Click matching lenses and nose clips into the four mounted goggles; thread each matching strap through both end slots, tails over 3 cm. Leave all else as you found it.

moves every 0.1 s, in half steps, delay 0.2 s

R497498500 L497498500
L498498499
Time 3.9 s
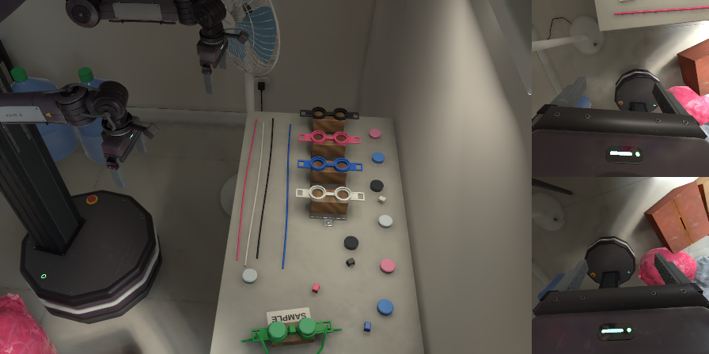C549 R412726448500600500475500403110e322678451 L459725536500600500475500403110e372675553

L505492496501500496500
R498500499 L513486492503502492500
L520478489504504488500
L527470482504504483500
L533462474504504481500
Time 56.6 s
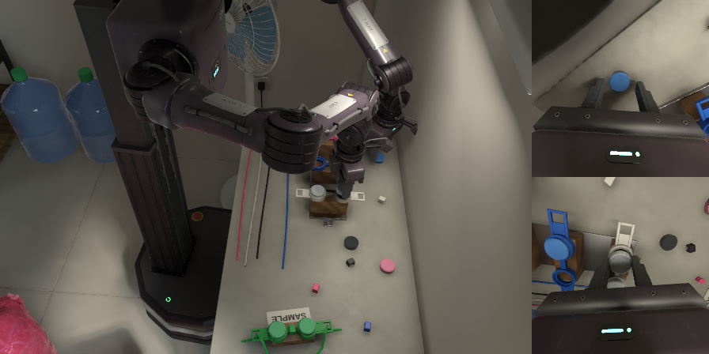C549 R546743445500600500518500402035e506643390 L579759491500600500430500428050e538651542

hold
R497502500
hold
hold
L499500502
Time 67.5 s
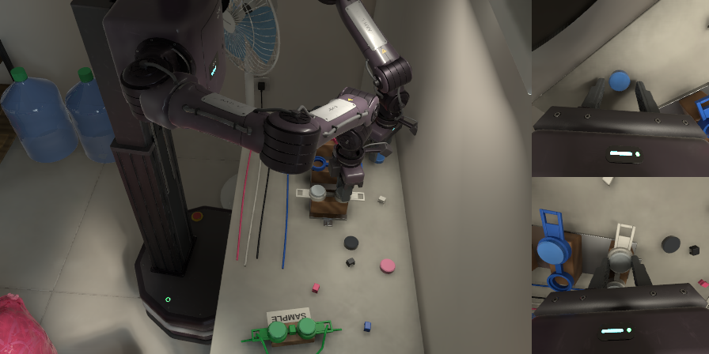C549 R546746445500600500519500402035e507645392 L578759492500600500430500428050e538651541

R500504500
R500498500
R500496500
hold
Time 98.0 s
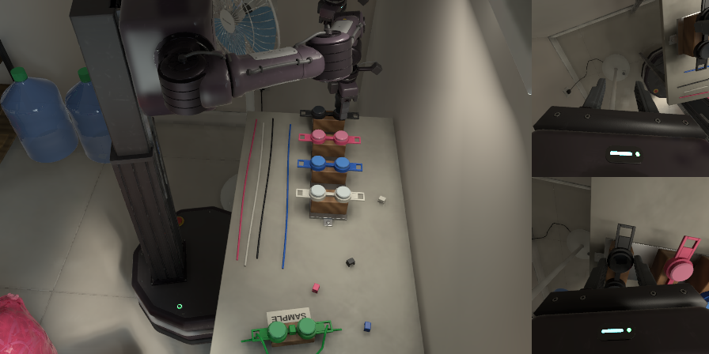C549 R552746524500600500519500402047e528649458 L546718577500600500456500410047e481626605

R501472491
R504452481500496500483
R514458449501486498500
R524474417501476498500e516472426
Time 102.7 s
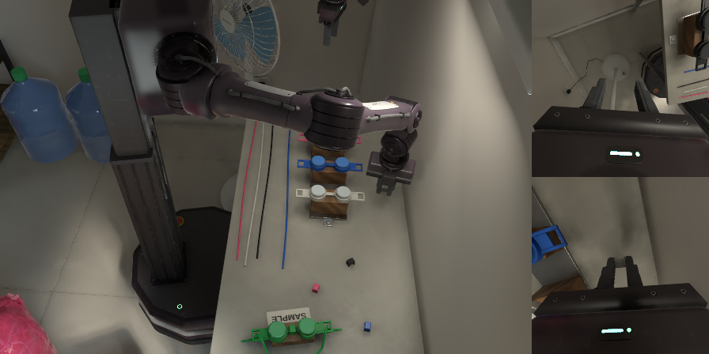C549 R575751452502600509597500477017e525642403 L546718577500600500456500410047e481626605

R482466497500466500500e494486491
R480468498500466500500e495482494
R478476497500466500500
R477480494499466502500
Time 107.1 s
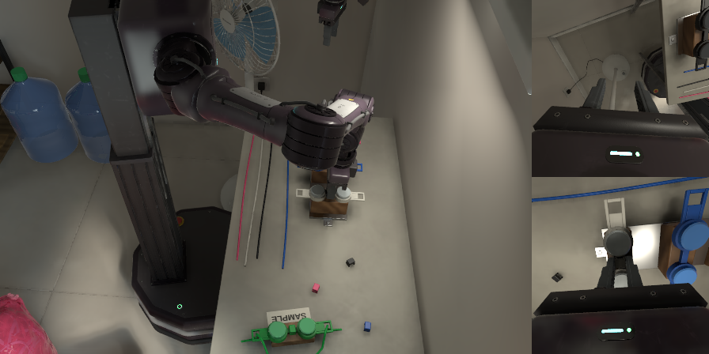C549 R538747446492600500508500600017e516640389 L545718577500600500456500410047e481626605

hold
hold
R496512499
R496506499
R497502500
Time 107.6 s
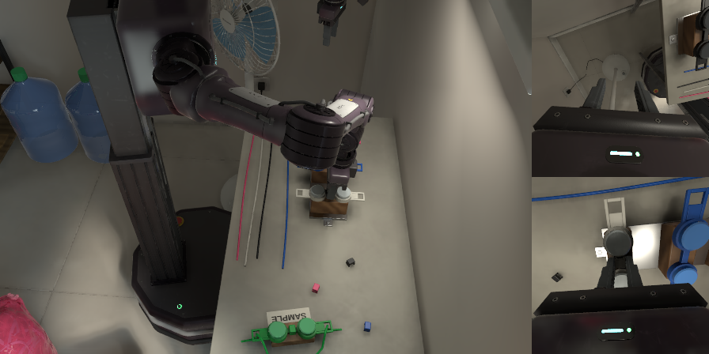C549 R538747446492600500508500600017e516640388 L546719577500600500456500410047e481626605

R497498500
R497496500
hold
hold
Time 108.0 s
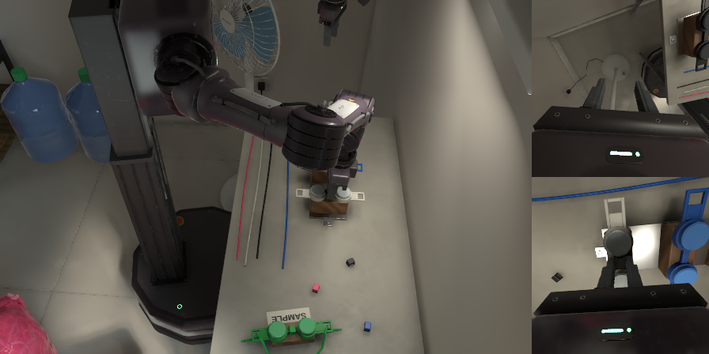C549 R538747446492600501508500600017e515640388 L546719577500600500456500410047e481626605

R497496500500500500510
hold
hold
hold
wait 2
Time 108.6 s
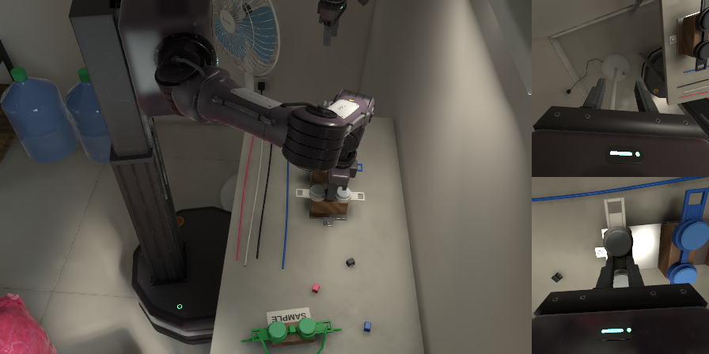C549 R538747446492600501508500600027e515640388 L546718577500600500456500410047e481626605

R499486494
R500460490
R503450468500502500503
R509458435498502499500
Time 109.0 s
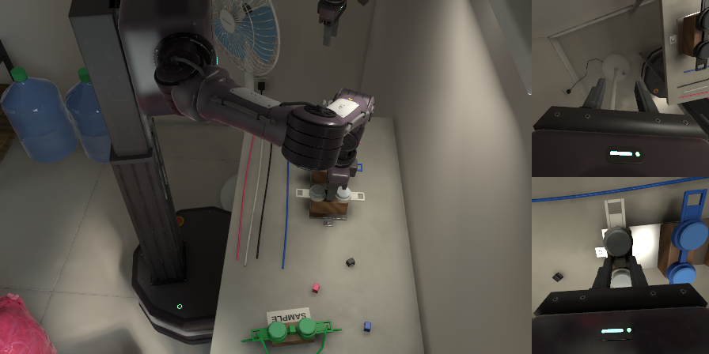C549 R538745445492600501508500600027e514638386 L546718577500600500456500410047e481626605

R516474408500504497500
R517490397e446504452
R516498394500504497500e447506457
R517498397500504497500e451508465
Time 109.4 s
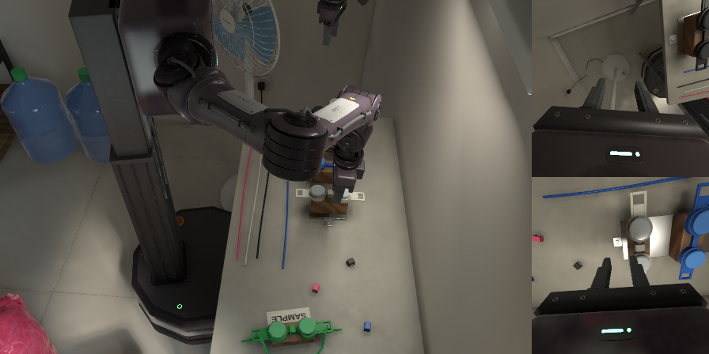C549 R541737430493600501510500599030e502637375 L546718577500600500456500410047e481626605

R517500397500504497500e455516470
R518498398498504496500e458526473
R517498397498504496500
R515500396498504499500
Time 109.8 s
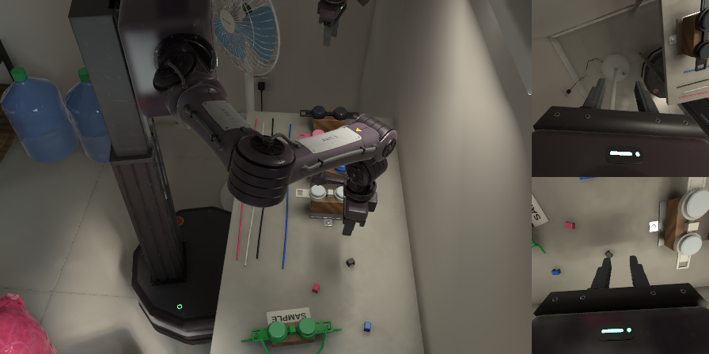C549 R546737403495600501513500599030e490641367 L546718577500600500456500410047e481626605

R517500397498504499500
R517502399498504496500
R518516402498504496500
R517532407498504496500
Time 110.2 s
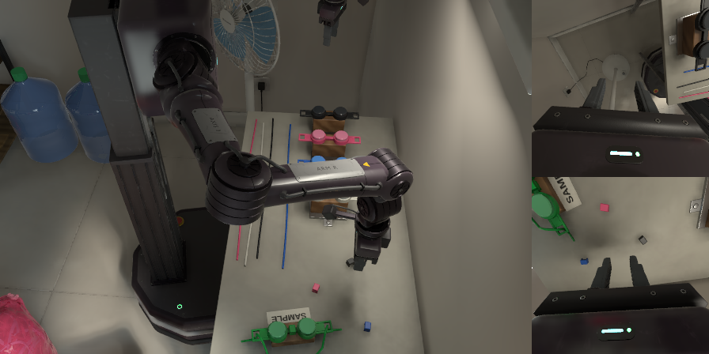C549 R549737383496600501516500599030e484644364 L546718577500600500456500410047e481626605

R513554423498504496500e521516508
R509576445498504496500e527524510
R504580471500504497500e528526512 Le507504497
R500564490
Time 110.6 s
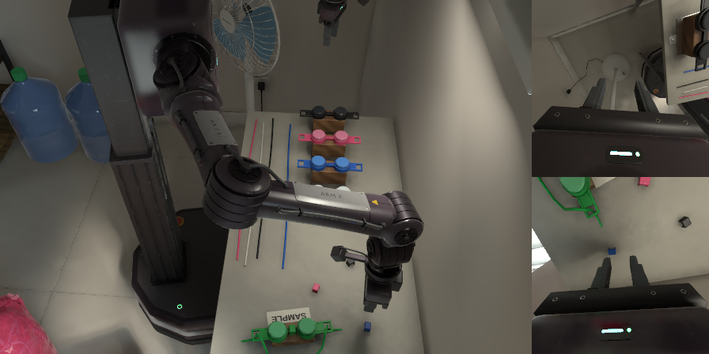C549 R553750363499600500519500598030e487648365 L546718577500600500456500410047e481626605

R497542500
R498516503
hold
hold
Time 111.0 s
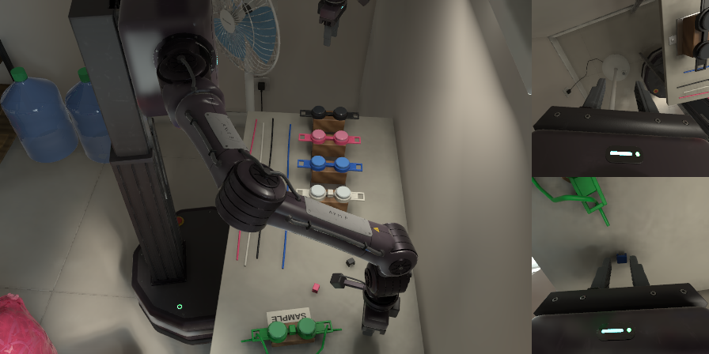C549 R553760361499600500520500598030e490651367 L546718577500600500456500410047e481626606

hold
hold
hold
R498496503
hold
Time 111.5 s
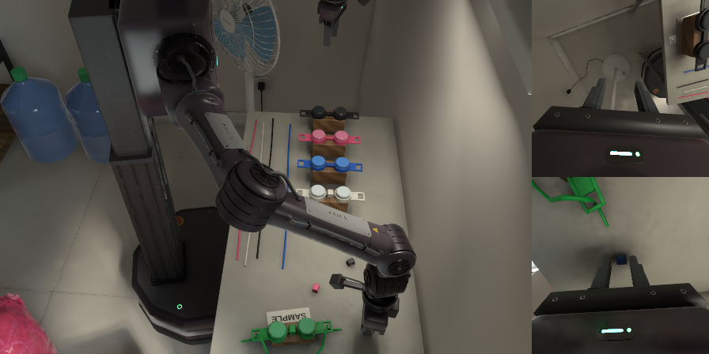C549 R553760361500600500520500598030e490651367 L546718577500600500456500410047e481626606

hold
hold
R499504502498502499500
R500510503
R499512504500502500500
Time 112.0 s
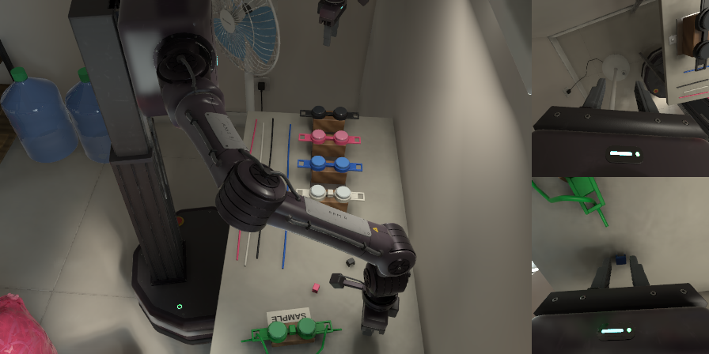C549 R553760361500600500521500598030e490651367 L546718577500600500456500410047e481626606

R498510503
R497504500
hold
hold
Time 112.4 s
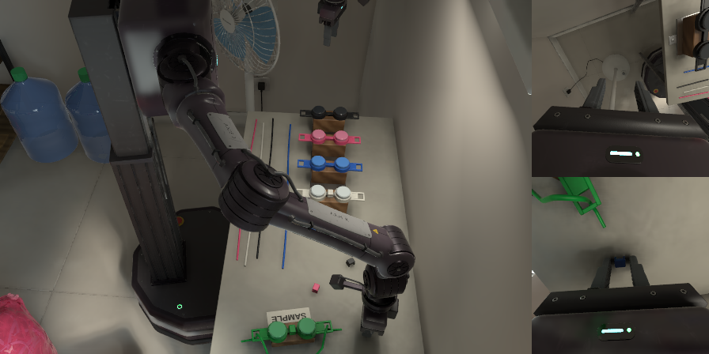C549 R554763362500600500522500598030e491652368 L546718577500600500456500410047e481626606

R499498502500500500470
hold
hold
hold
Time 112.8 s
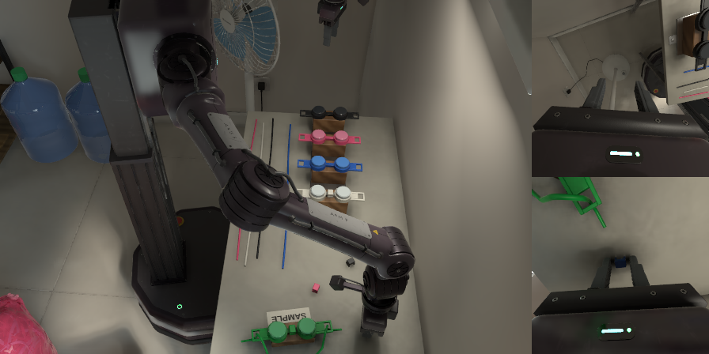C549 R554763361500600500522500598030e491652368 L546718577500600500456500410047e481626606

hold
hold
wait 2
R496472502
R498444503
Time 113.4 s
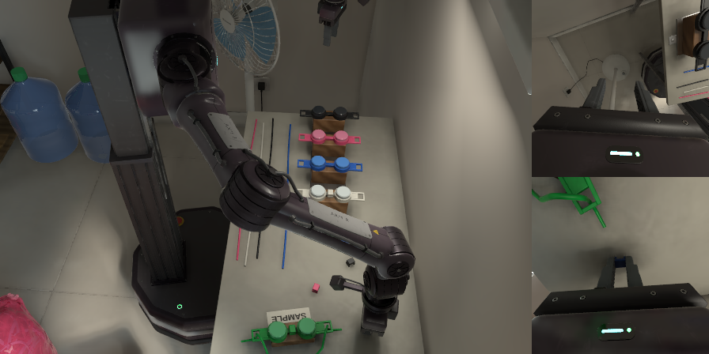C549 R554763361500600500522500598017e491652368 L546718577500600500456500410047e481626606

R497422510500498500500
R494410523
R492412543500496500500
R489426564
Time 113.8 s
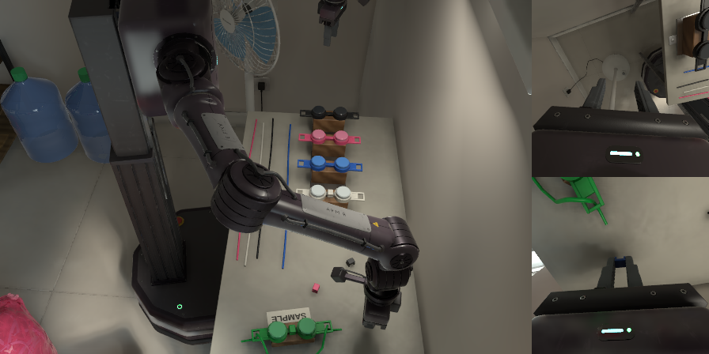C549 R553747364500600500521500598017e485648365 L546718577500600500456500410047e481626606

R488450582500496500500
R487470594
R486486600502496501500
R486496600e526490511
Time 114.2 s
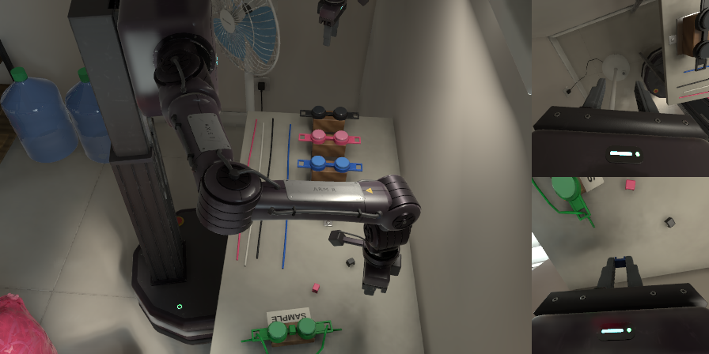C549 R551735381501600500518500598017e482647363 L546718577500600500456500410047e481626605

R486498600500496500500e534488514
R486498600e541490519
R484498602500498500500e547490523
R484498602502496501500
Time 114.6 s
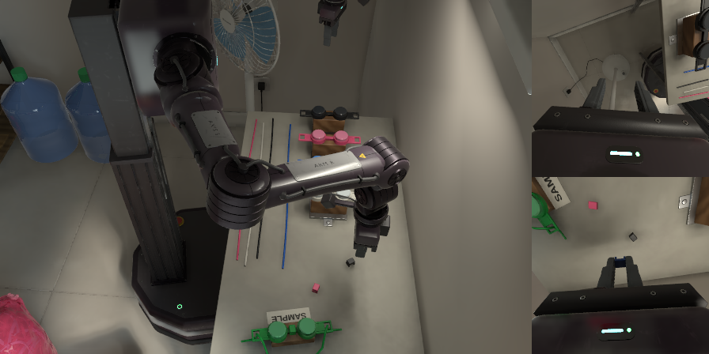C549 R549735400501600500516500599017e488645366 L546718577500600500456500410047e481626605

R486500600502496501500
R484500599500496500500
R484498599
R487498598501498498500
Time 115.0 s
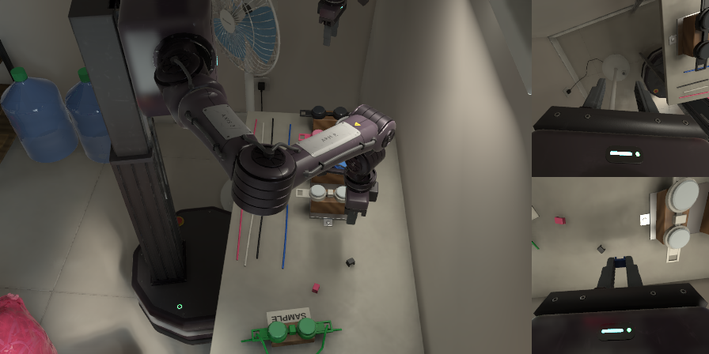C549 R546735422500600500513500599017e500644373 L546718577500600500456500410047e481626606

R486498600501496498500e561490556
R486498600502496501500e563486567
R486500600502496501500e562482576
R487506598e557484579
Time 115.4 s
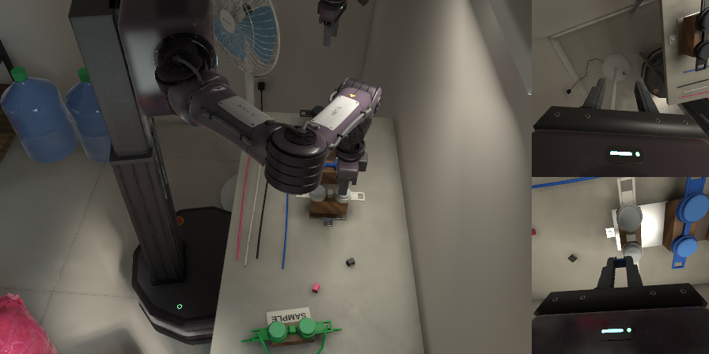C549 R543735448500600500511500599017e513642385 L546718577500600500456500410047e481626606

R486516593500498500500
R487528581500496500500
R491536555
R494538525
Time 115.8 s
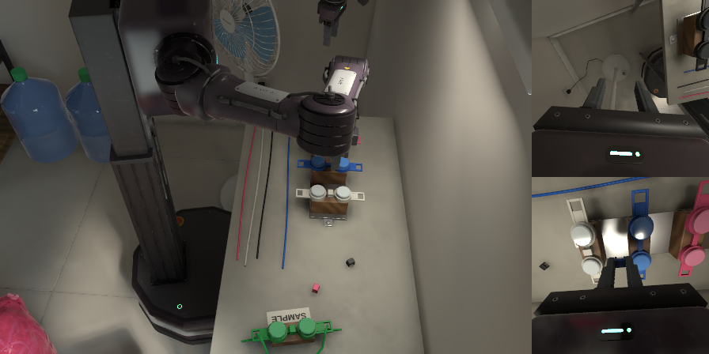C549 R541738466500600499509501600017e524641402 L546719577500600500456500410047e481626606

R497526508
R498508499
hold
hold
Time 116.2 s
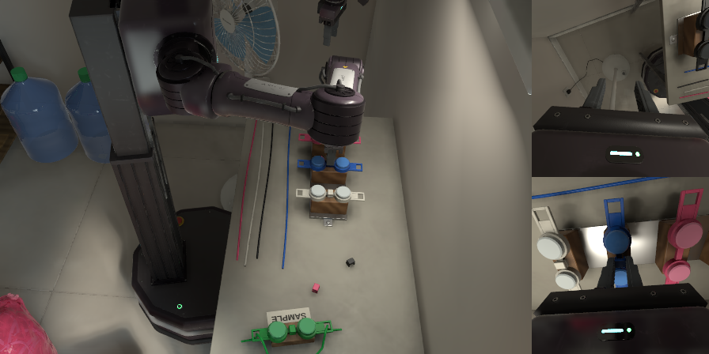C549 R540745472500600500508500600017e526645406 L546718577500600500456500410047e481626606

hold
hold
hold
R499500494
hold
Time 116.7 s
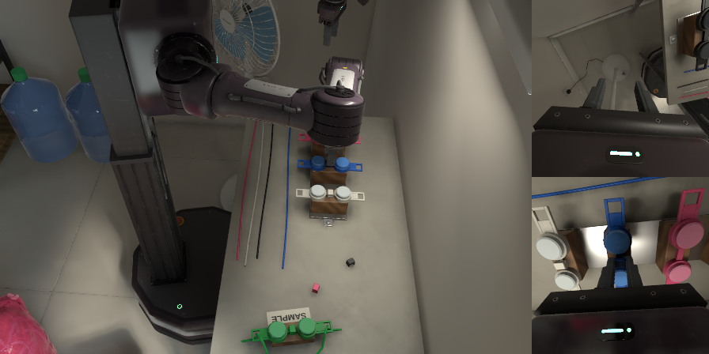C549 R540745472500600500508500600017e526645406 L546719577500600500456500410047e481626606

hold
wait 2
R498500499
R498504499
R498510499
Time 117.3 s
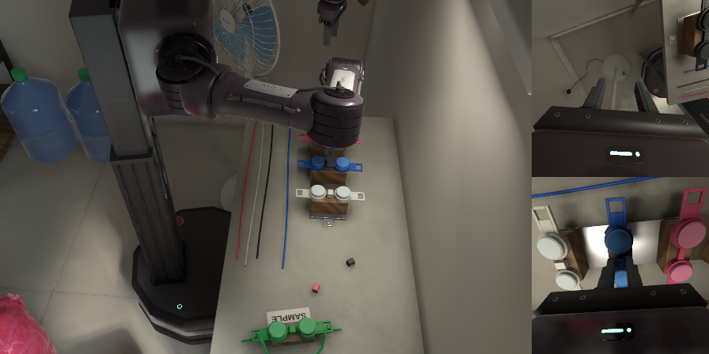C549 R540745472500600500508500600017e526645406 L546718577500600500456500410047e481626606

R498514499
R498514499
R497516498
R497520498
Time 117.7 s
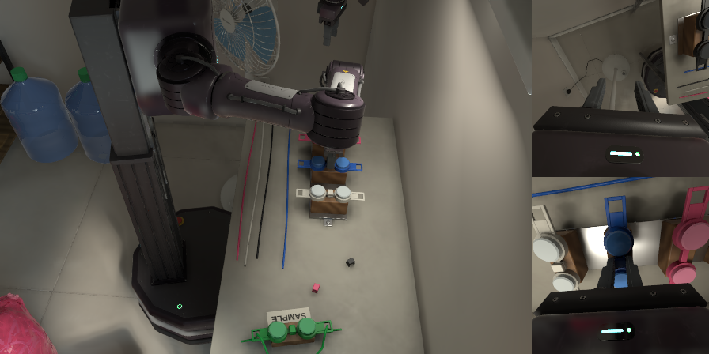C549 R540747472500600500508500600017e526646406 L546718577500600500456500410047e481626606

R497520498
hold
hold
hold
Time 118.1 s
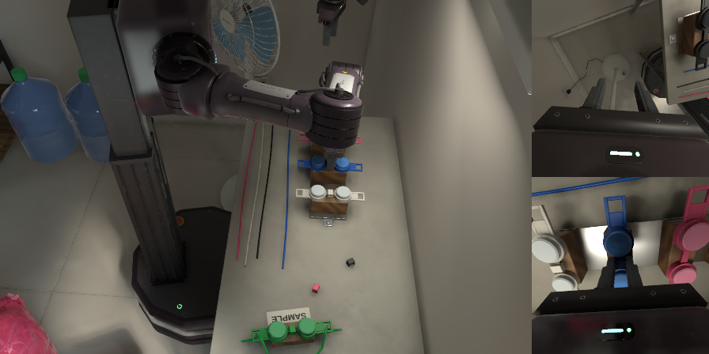C549 R540748472501600500508500600017e526646407 L545718577500600500456500410047e481626605

R497512498
R497506498
R497500498
R497496498
hold
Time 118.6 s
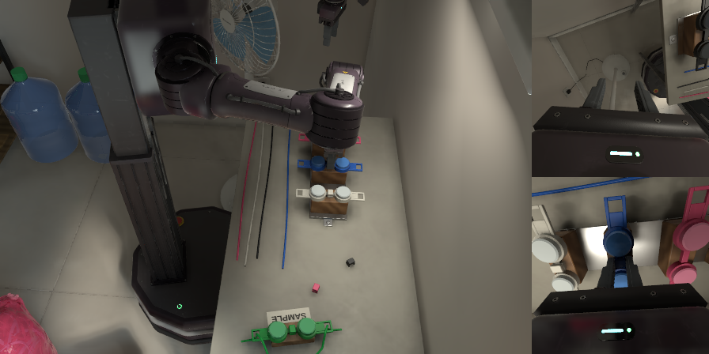C549 R540748472500600500508500600017e526646406 L546719577500600500456500410047e481626605

hold
R496496499500498500510
hold
R497496498500500500500
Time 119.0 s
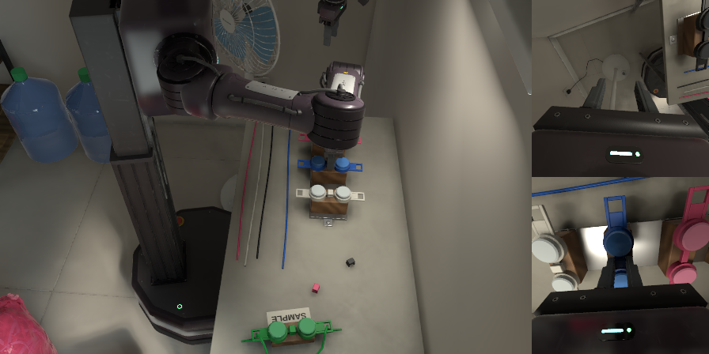C549 R540748472500600500508500600017e526646406 L546718577500600500456500410047e481626606

hold
hold
R498498499
R498486496
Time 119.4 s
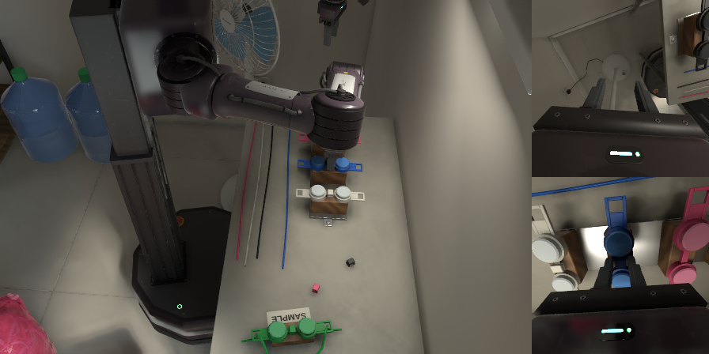C549 R540747472500600500507500600027e526646406 L546718577500600500456500410047e481626606

R496462488
R492450463500504500503e483470468
R488456428500508500500
R482472404500510500500
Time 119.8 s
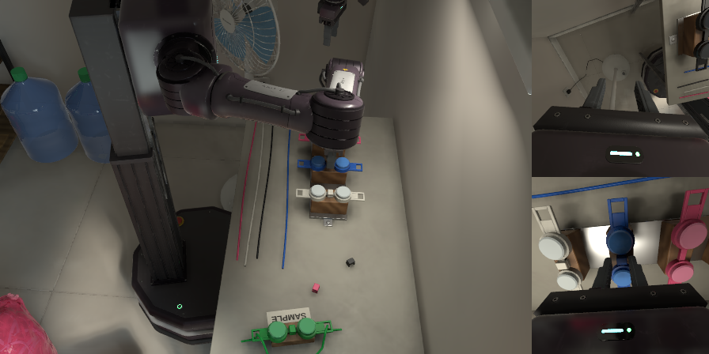C549 R540742470500600500508500600030e524642402 L546719577500600500456500410047e481626606

R480490393500510500500
R483498392500508500500
R483500395500508500500
R481498396500510500500
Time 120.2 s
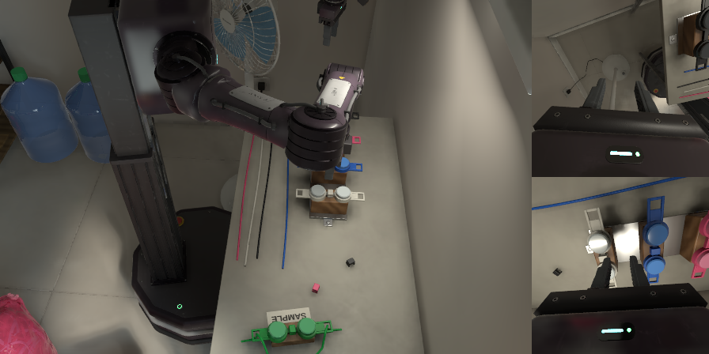C549 R536737448500600500515500599030e510641382 L546718577500600500456500410047e481626606

R479500395499510502500
R481500396498508499500
R482498394498508499500
R482500394499510502500
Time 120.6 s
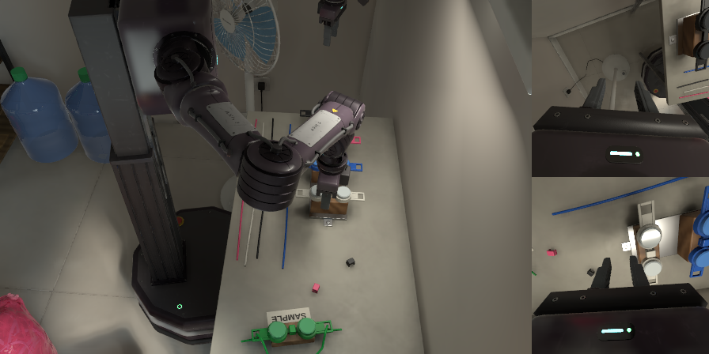C549 R532737425500600500522500598030e489645367 L546718577500600500456500410047e481626606

R482504394499510502500
R483516400500510500500e424524483
R484532405498510499500e438522491
R485554421498510499500
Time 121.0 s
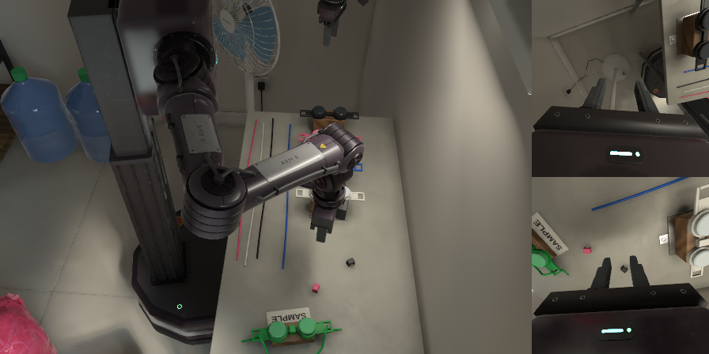C549 R528739399500600501530499595030e469650360 L546718577500600500456500410047e481626606

R489576443500510500500
R493580465498508499500
R498566486498506499500
R498542499
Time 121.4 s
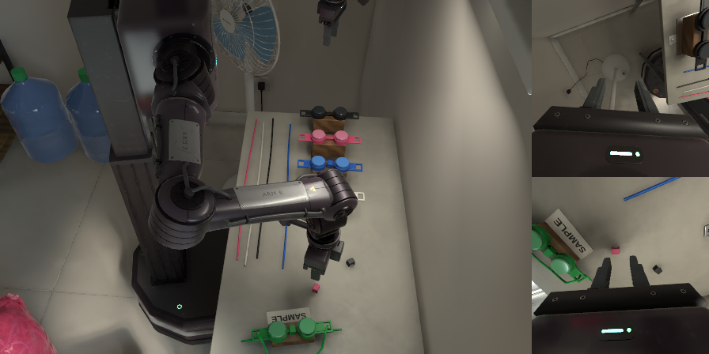C549 R526754385500600500536500593030e465651360 L546718577500600500456500410047e481626605

R496518502
hold
hold
hold
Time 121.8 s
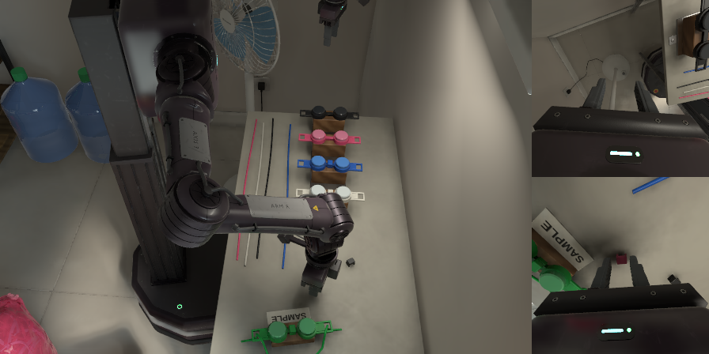C549 R526760385500600500538500593030e467651360 L546718577500600500456500410047e481626605

hold
hold
R499498504
hold
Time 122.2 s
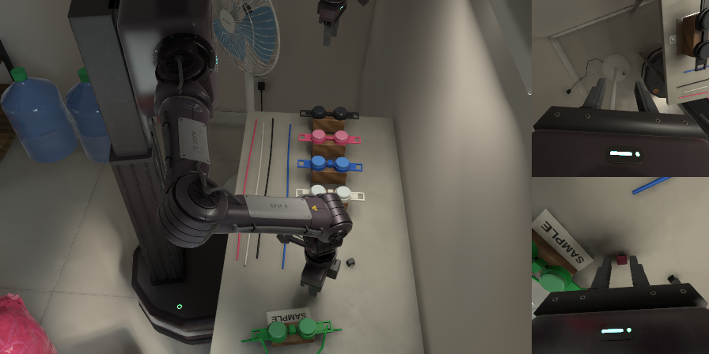C549 R526760385500600500538500593030e467651360 L546718577500600500456500410047e481626605

hold
R499498502
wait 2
R499504502
R499510502500498500500
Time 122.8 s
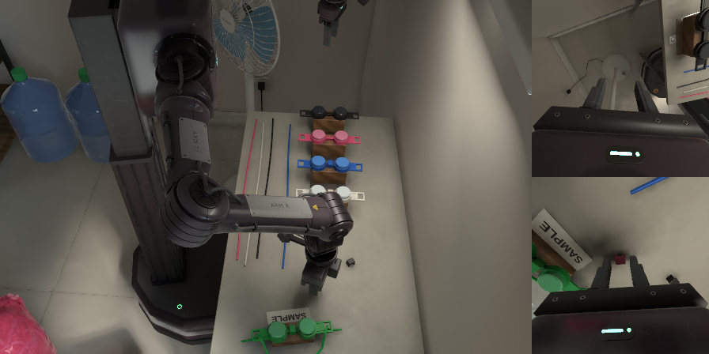C549 R526760385500600500538500593030e468651360 L546718577500600500456500410047e481626605

R497512500
R497510500
hold
hold
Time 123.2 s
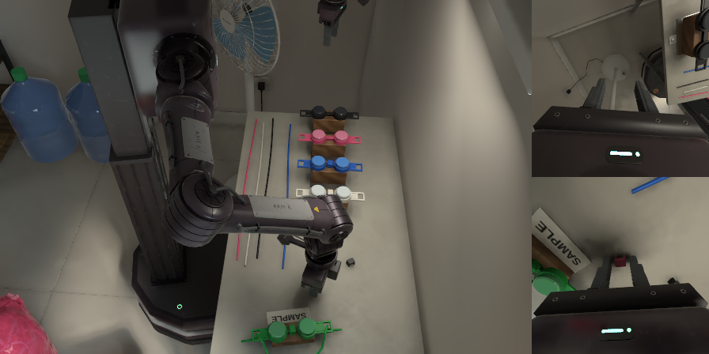C549 R526762385500600500537500593030e470651360 L546718577500600500456500410047e481626605

R499498502500500500470
hold
hold
R497498500
hold
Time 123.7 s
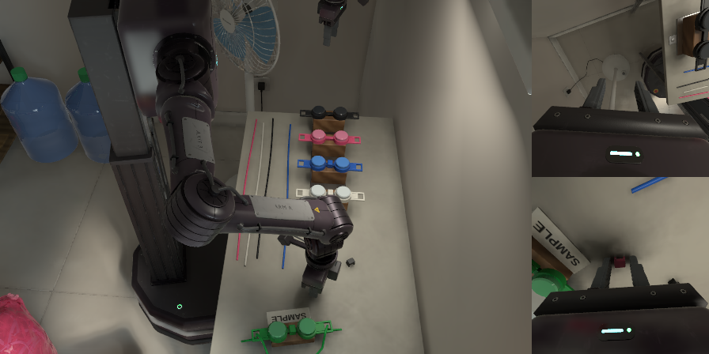C549 R526763385500600500537500593030e470651360 L546718577500600500456500410047e481626605

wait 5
R497498500
hold
R497498500
hold
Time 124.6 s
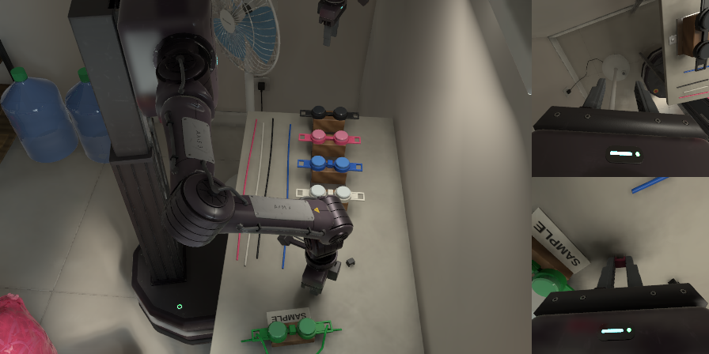C549 R526763385500600500537500593017e470651360 L546718577500600500456500410047e481626605

hold
R497472500500498500500
R498444503
R499422512500496500500
R501410523500494500500
R503414544500494500500
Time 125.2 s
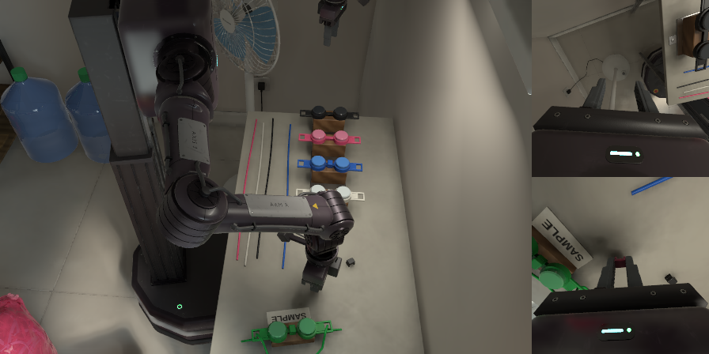C549 R526752386500600500535500594017e464651360 L546718577500600500456500410047e481626605

R507428566499494502500
R510450586499492502500
R512472597500492500500
R513488600500492500500
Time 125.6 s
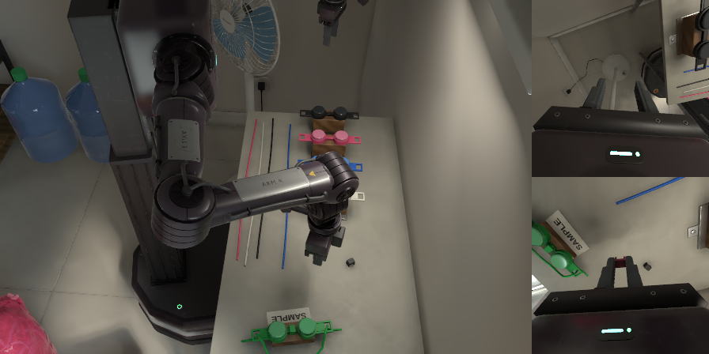C549 R528737397500600500531500595017e469650360 L546718577500600500456500410047e481626605

R512496601500492500500
R510498603500494500500e596482538
R510498603500494500500e599480548
R512498601503494500500e591482555
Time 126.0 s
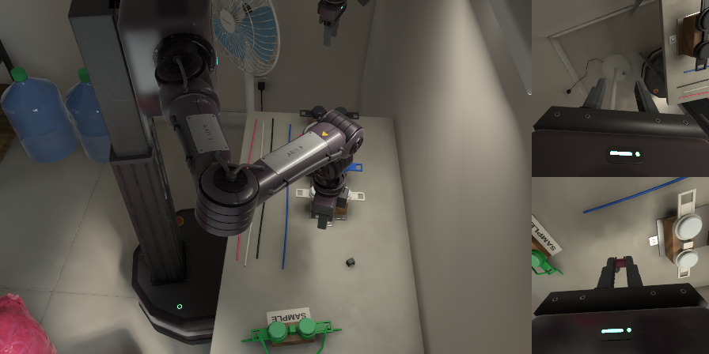C549 R531735419500600499525501597017e489647366 L546718577500600500456500410047e481626605

R512498601503494500500e589474565
R513498600500494500500
R513498600500494500500
R512500601501494498500e573478591
